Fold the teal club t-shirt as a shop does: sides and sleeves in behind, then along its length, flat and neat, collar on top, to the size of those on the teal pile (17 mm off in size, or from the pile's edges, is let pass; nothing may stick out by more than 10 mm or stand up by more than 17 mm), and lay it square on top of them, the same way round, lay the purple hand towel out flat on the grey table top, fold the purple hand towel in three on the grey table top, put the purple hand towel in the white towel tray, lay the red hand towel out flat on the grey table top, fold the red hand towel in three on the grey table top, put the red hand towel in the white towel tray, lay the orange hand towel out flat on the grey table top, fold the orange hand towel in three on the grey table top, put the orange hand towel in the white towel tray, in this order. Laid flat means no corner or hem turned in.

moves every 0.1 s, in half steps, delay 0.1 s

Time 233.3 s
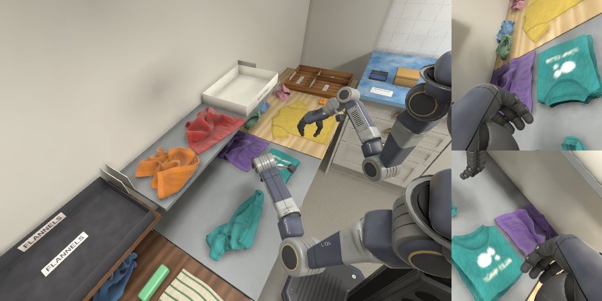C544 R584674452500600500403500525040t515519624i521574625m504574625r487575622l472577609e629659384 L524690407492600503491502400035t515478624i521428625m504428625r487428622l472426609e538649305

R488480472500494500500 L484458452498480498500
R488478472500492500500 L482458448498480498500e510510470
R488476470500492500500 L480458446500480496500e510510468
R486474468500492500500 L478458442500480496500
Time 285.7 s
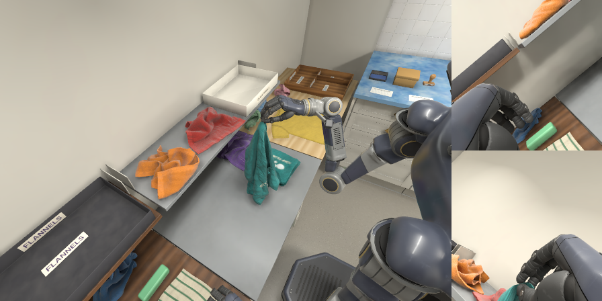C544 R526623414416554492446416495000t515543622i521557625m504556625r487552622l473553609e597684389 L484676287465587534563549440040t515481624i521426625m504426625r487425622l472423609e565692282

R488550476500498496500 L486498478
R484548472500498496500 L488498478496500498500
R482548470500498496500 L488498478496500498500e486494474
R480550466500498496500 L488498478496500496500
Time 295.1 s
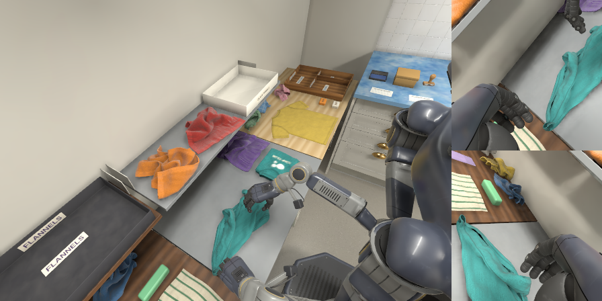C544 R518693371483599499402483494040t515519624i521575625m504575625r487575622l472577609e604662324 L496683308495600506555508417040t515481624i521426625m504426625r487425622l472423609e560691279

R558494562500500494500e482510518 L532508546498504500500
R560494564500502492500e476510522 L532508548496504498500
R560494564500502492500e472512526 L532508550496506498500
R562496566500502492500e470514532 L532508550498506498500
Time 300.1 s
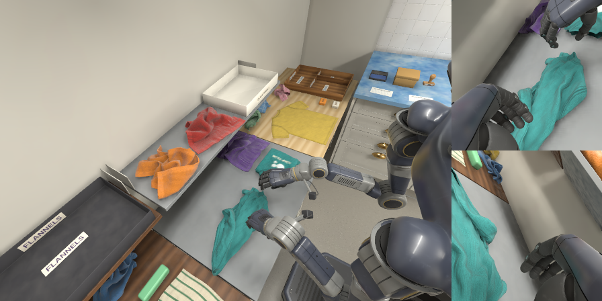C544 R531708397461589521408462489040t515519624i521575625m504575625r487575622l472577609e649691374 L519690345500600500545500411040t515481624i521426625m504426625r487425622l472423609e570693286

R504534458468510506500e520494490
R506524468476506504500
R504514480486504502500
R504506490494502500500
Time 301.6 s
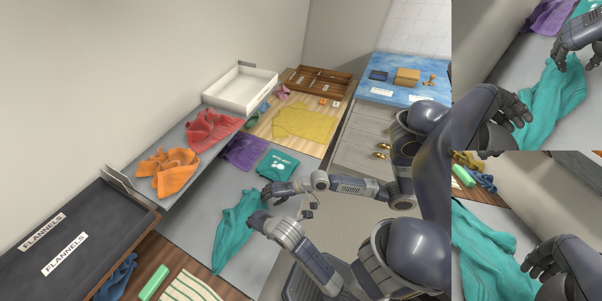C544 R532717388458591502409458505040t515519624i521575625m504575625r487575622l472577609e652690372 L519690345500600500545500411040t515481624i521426625m504426625r487425622l472423609e569693286

R496536500
R496534500t500499500l500501500
R498530500
R498528500m500501500r500501500
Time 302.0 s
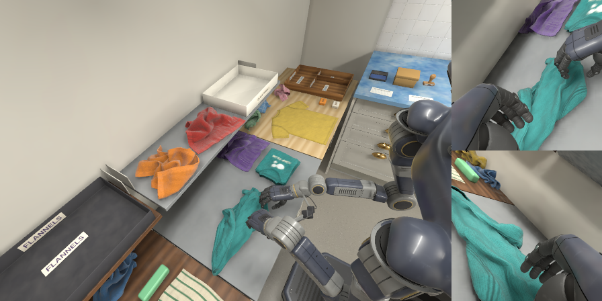C544 R530725388458591503409458505041t515519624i521575625m504575625r487575622l472578609e652690373 L519690345500600500545500411040t515481624i521426625m504426625r487425622l472423609e569693286

R500524500
R500522500
R502518498
R502516498
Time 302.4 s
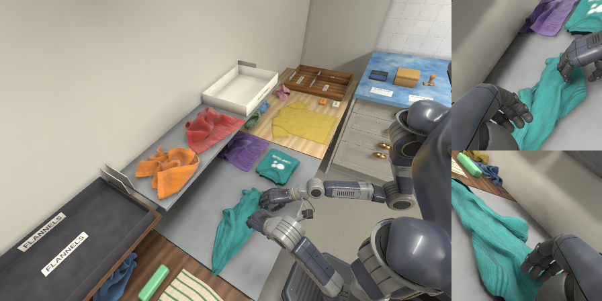C544 R530730388458591503409458505041t514519624i521575625m504576625r487576622l472578609e651691373 L519690345500600500545500411040t515481624i521426625m504426625r487425622l472423609e570693286

R502512500
R500510500
hold
hold
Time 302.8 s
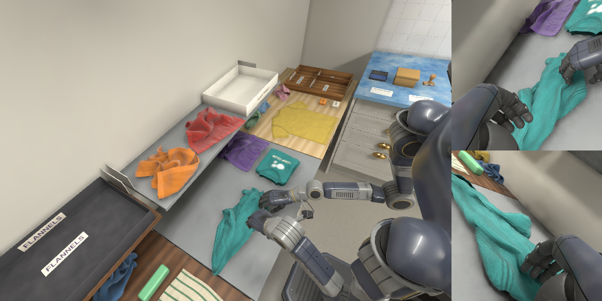C544 R530732388458591503409458505041t515519624i521575625m504576625r487576622l472578609e651691373 L519690345500600500545500411040t515481624i521426625m504426625r487425622l472423609e570693286

Rt501499500
hold
Rt501501500i500498500m500497500r500497500l500498500
R502502498t501505500m500499500r500494500l500494500
R500502498t501511498i499495499m500498499
R500502500t501517497i499492499m500496499r500496500l500496500
R498502500i500492499r500497500l500497500
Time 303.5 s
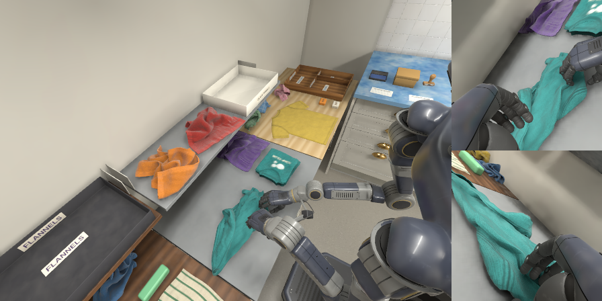C544 R530732388458591503409458505027t516529623i521569625m504573624r487570622l472572609e651691373 L519690345500600500545500411040t515481624i521426625m504426625r487425622l472423609e570693286

Rt501511498i500493499m501495500r500497500l500497500
R500500500t499493503i500500501m500497501r500497500
R500500500m500497501
R500502500t499495502i500501501m500501501r500496500l500496500
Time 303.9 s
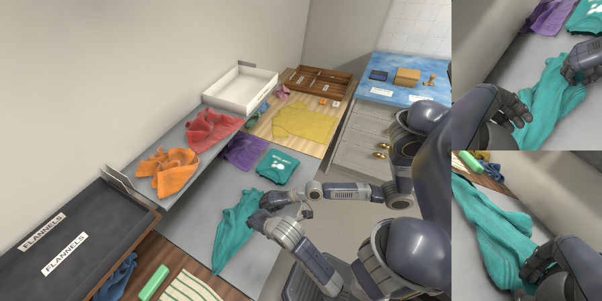C544 R529733388458591503409458505021t515531624i521566625m504568625r487567622l472569609e651691374 L519690345500600500545500411040t515481624i521426625m504426625r487425622l472423609e569693286

Rt501510497i500495499m500498499r500496500l500495500
R500502500t502519494i500490497m500496498r500496500
Rt501517494i500491497m500495498
Rt501510497l501499500
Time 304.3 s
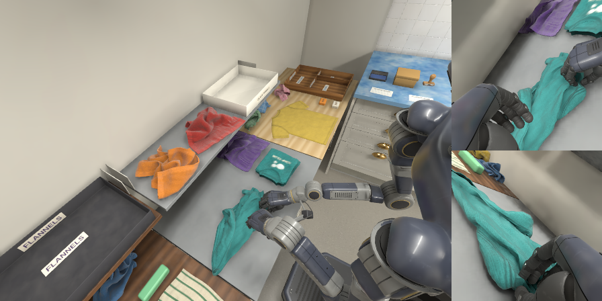C544 R529733388458591503409458505001t516545620i521559623m504564623r487562622l472564609e650691374 L519690345500600500545500411040t515481624i521426625m504426625r487425622l472423609e570693286

Ri500496499m500498500r500498500l500498500
Ri500495499m500498500
R502500498t500505498i500494499m500498500r500498500l500498500
Rt500506498i500493499m500498500r500498500l500498500
R500500500i499493498m500498500
R500500500t501507498i499493498m500498500r500498500l500498500
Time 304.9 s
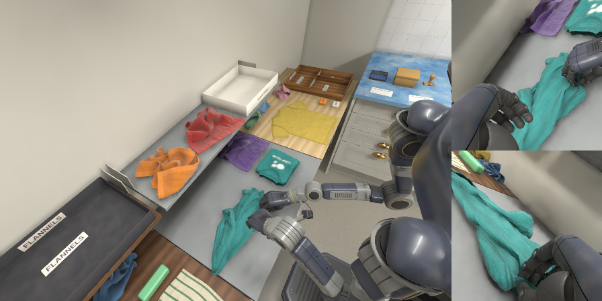C544 R529734388458591503409458505000t516545620i521559625m504561624r487559622l472561609e650691374 L519690345500600500545500411040t515481624i521426625m504426625r487425622l472423609e570693286

Rt501508497i499492497m500498500
Rm500498500r500498500l500498500
Rt501508497i500491497
R502500500m500498499
Rt501509497
Ri499490497r500499500l501499500
Rm500498500
Rt501509496
Ri500489496m500497499r500499500l500499500
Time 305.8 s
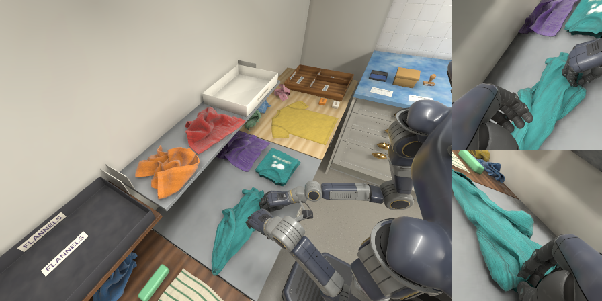C544 R529734388458591503409458505000t516546621i522559625m504559624r487556622l473557609e650691374 L519690345500600500545500411040t515481624i521426625m504426625r487425622l472423609e570693286

Rt501510496
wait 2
R504486498500498500500r500499500
R506474500502496498500
R506468500504494498500l500499500
R508468500502494498500
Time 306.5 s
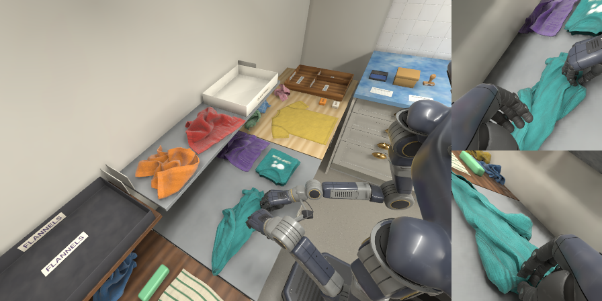C544 R530730388459591503409459503000t516546621i522559625m504559624r487555622l473557609e651691374 L519690345500600500545500411040t515481624i521426625m504426625r487425622l472423609e570693286

R510470500502494496500
R510470500502494496500
R510470500502494498500
R512470500502492498500
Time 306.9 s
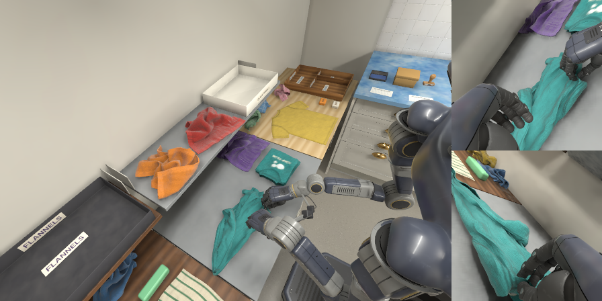C544 R531724388461592502408461498000t516546621i522559625m504559624r487555622l473556609e651691373 L519690345500600500545500411040t515481624i521426625m504426625r487425622l472423609e570693286

R514470500502492498500
R514472498504494498500
R514474498508492498500
R516472498512488498500
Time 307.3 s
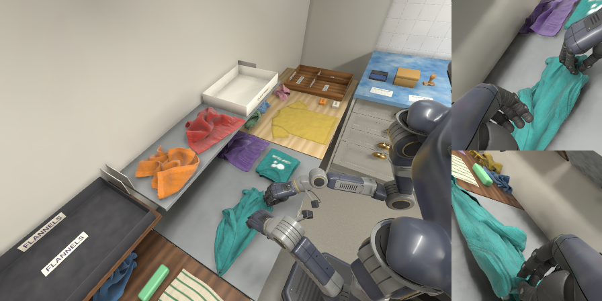C544 R534718388462593503408462492000t516546621i522559625m504559624r487555622l473556609e652691373 L519690345500600500545500411040t515481624i521426625m504426625r487425622l472423609e570693286

R518472498512486500500
R520474498512486500500
R522474498514488500500
R522472498514488500500
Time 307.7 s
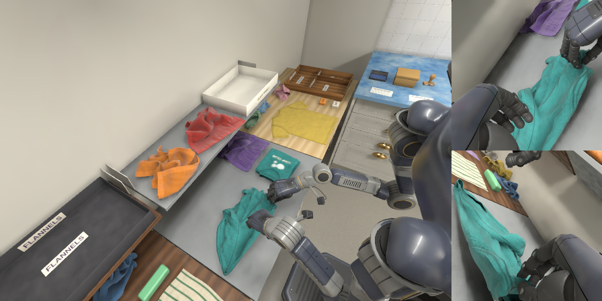C544 R538712388462592508409464479000t516546621i522559625m504559624r487555622l473556609e654690373 L519690345500600500545500411040t515481624i521426625m504426625r487425622l472423609e570693286

R524474498512488500500
R526474498512486498500
R526474498512486498500
R528474496512488500500
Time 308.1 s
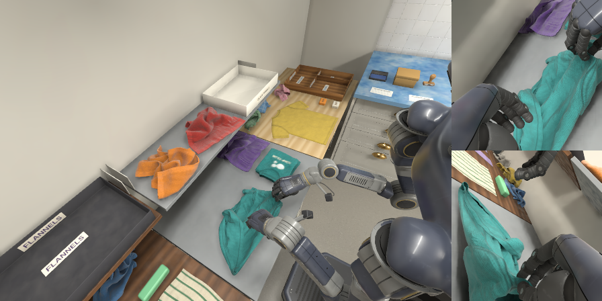C544 R543706388461591513412467466000t516546621i522559625m504559624r487555622l473556609e656689373 L519690345500600500545500411040t515481624i521426625m504426625r487425622l472423609e569693286

R530476496514488500500
R532476498514486500500
R532474498512486500500
R534474496512488500500
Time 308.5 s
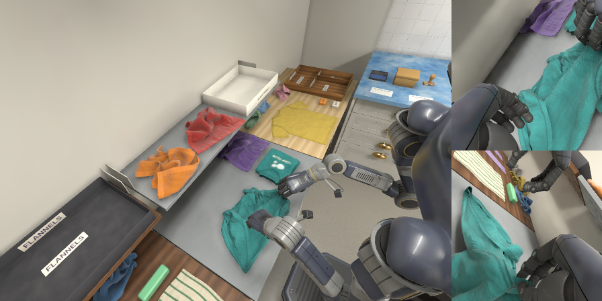C544 R549700388460590518416471455000t516546621i522559625m504559624r487555622l473556609e660688372 L519690345500600500545500411040t515481624i521426625m504426625r487425622l472423609e569693286

R534476496514488500500
R536476496514486498500
R538476496512486498500
R538478498512488500500
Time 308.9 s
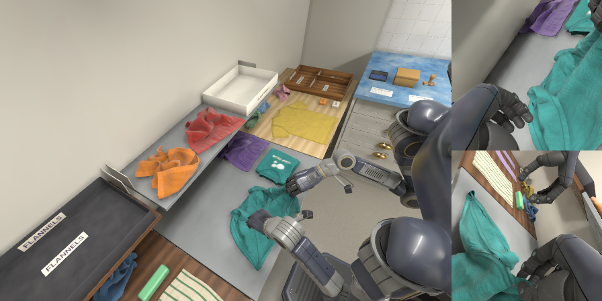C544 R557695387458588523421477444000t516547621i522559625m504559624r487555622l473556609e665685371 L519690345500600500545500411040t515481624i521426625m504426625r487425622l472423609e569693286

R540478496512488500500
R538478496512488500500
R524486498508492500500
hold
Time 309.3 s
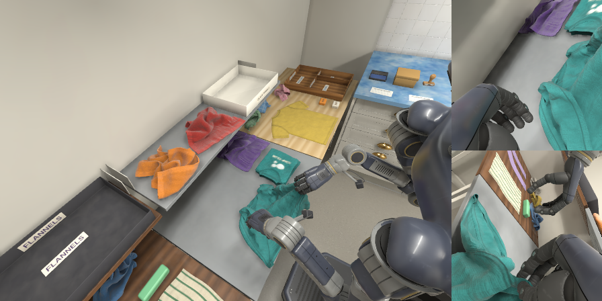C544 R564690387455585527426482435000t516547621i522559625m504559624r487555622l473556609e670682370 L519690345500600500545500411040t515481624i521426625m504426625r487425622l472423609e569693286

hold
hold
hold
hold
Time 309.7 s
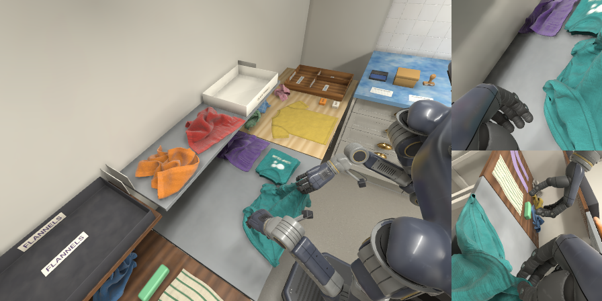C544 R565690387455585527426482435000t516547621i522559625m504559624r487555622l473556609e670682370 L519690345500600500545500411040t515481624i521426625m504426625r487425622l472423609e569693286

R504500498
hold
R502500500
hold
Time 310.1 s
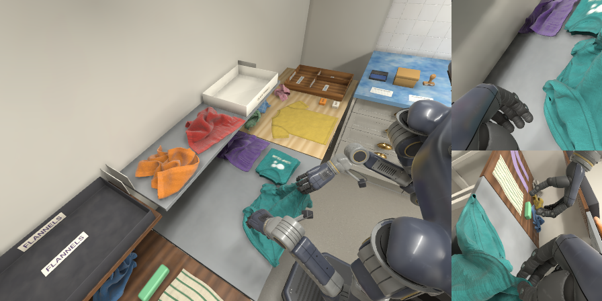C544 R565691387455585527426482435000t516547621i522559625m504559624r487555622l473556609e670682370 L519690345500600500545500411040t515481624i521426625m504426625r487425622l472423609e569693286

hold
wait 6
R490480500496506502500 L498498488504500502500
R478462500492512502500 L492498478506500504500
R474456500490514504500 L490498476508500504500
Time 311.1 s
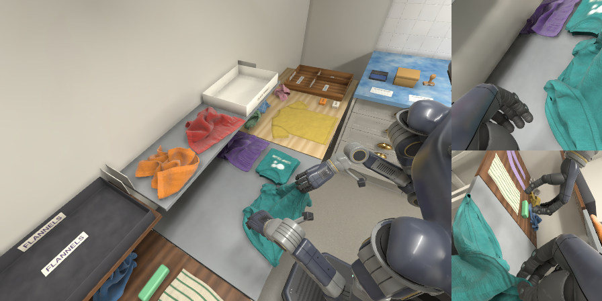C544 R562687387456586526424480439000t516547621i522559625m504559624r487555622l473556609e665685371 L518690343499600502545503411040t515481624i521426625m504426625r487425622l472423609e573693287

R472456502488514504500 L490498476508500504500
R474456504488514504500 L492496476508500504500
R474454504490514504500 L492496476508500504500
R472454504490514504500 L492496476508500504500
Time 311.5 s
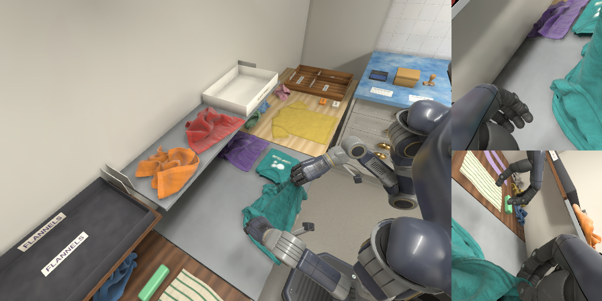C544 R556677388456587524418472449000t516547621i522559625m504559624r487555622l473556609e651691374 L515690338496600509545510411040t515481624i521426625m504426625r487425622l472423609e579693290

R472454504488514504500 L492498476506500504500
R472454504488516504500 L492498478506500504500
R472454506490514506500 L492496478508500504500
R472452506490514506500 L492496478508500504500
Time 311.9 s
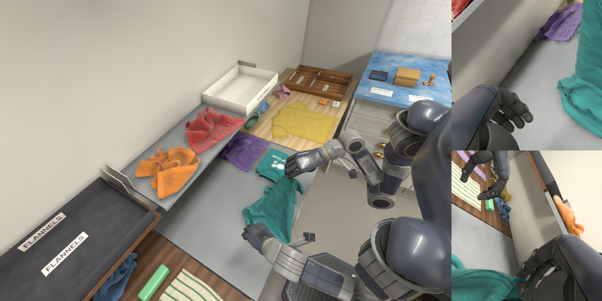C544 R548666390455587521414465463000t516547621i522559625m504559624r487555622l473556609e634693378 L513689333492599515544517412040t515481624i521426625m504426625r487425622l472423609e582693292

R472452506490514504500 L494496478508500504500
R472452508490514504500 L494496478508500502500
R472452510488514504500 L494496480508500502500
R472452510488514504500 L494496480506500504500
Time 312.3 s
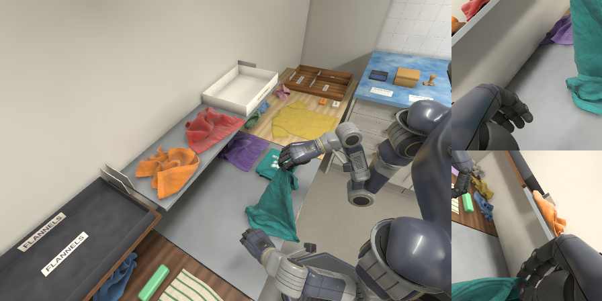C544 R542657391455588518412461474000t516547621i522559625m504559624r487555622l473556609e615692381 L511688329490597520544523413040t515481624i521426625m504426625r487425622l472423609e583693294

R472452510490514506500 L494496480506500504500
R472452510492514508500 L494496480508500504500
R472450512494512510500 L494496480510500506500
R472450512494512512500 L496496480510500506500
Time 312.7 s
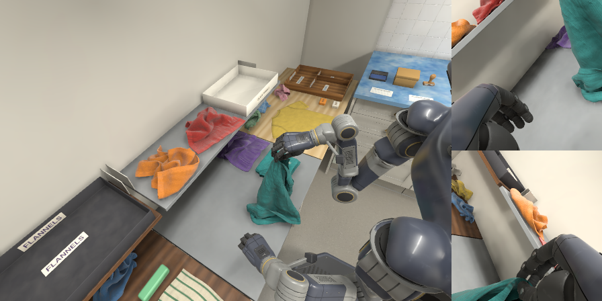C544 R535645394452586517412453487000t516547621i522559625m504559624r487555622l473556609e600686383 L509687325486595527543531415040t515481624i521426625m504426625r487425622l472423609e584693296

R472452512494512514500 L496496480510500506500
R470452512494512512500 L496494482510500504500
R470450514494512512500 L496494482510500504500
R470448514494512514500 L494494482510500506500
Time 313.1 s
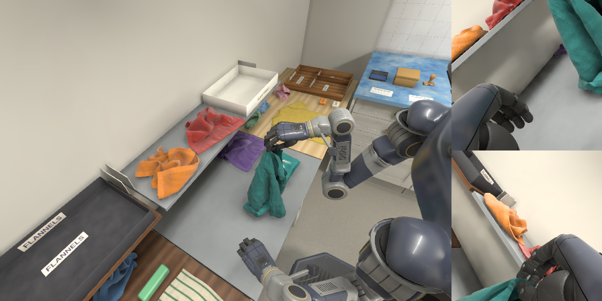C544 R528635397447583518416446497000t516547621i522559625m504559624r487555622l473556609e590681384 L508686321483593534542538417040t515481624i521426625m504426625r487425622l472423609e584693297

R470450514494512514500 L496494482510500506500
R470450516494512512500 L496494482510500504500
R470448516494512512500 L496494482510500504500
R468448516494512512500 L496494484510500506500
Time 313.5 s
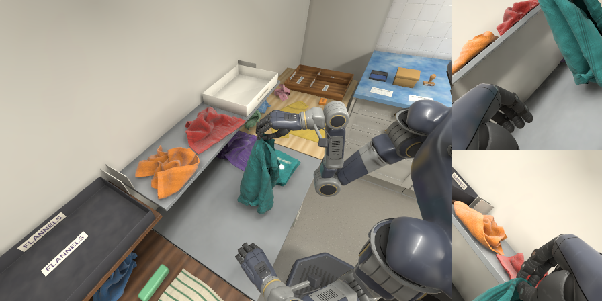C544 R520624400441578519421439507000t516547621i522559625m504559624r487555622l473556609e582675384 L506685318479589541540546421040t515481624i521426625m504426625r487425622l472423609e583693298

R468448518494512512500 L496494484510500506500
R468446518494512514500 L498494484510500504500
R468446518496512514500 L498494484510500504500
R468448518496512512500 L498494484510500506500
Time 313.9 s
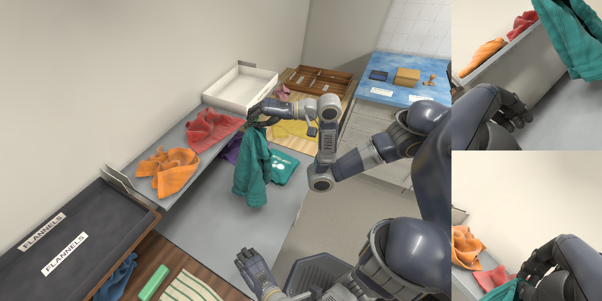C544 R512612404436574521428433517000t516547621i522559625m504559624r487555622l473556609e575668385 L505684315476585548538553425040t515481624i521426625m504426625r487425622l472423609e582693298

R472452518494510512500 L498494486510500506500
R484468512496506508500 L498496492
hold
L504498500
